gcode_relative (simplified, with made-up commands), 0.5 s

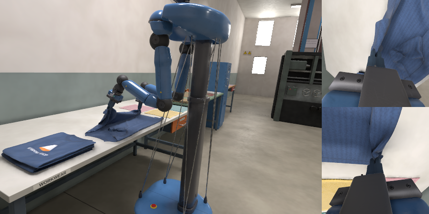R 485 -211 865, 21 0 -98, 90 40 19, 2. L 427 238 960, 47 0 -88, -87 -15 -46, 4. Base. Camera -498 1256 1266, 45 -87 -20, -88 -47 7

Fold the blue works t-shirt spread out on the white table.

T1 G91 G1 X-20.6 Y0.5 Z-20.2 A-3.0 B-2.6 C10.7 S0.0
T2 G91 G1 X-58.7 Y0.9 Z-54.8 A-4.7 B1.3 C8.7 S6.0
